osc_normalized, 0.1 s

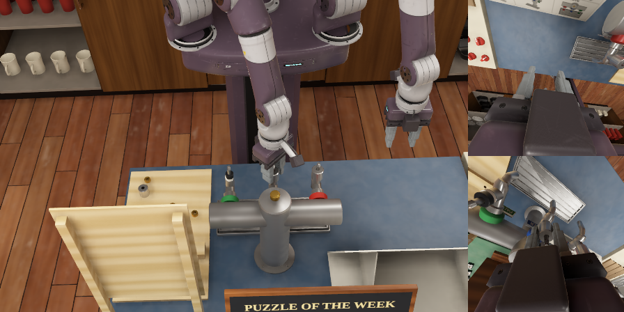R 384 10 245, -1 0 -100, -71 70 1, 28. L 353 316 317, -1 0 -100, -1 -100 0, 44. Base. Camera 1235 -33 1326, -64 -4 -76, 0 100 -5

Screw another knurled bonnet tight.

[-0.002, 0.001, -0.001, -0.005, 0.004, -0.008, 0.99, 0.000, 0.000, 0.000, 0.000, 0.000, 0.000, 0.07, 0.000, 0.000, 0.000]
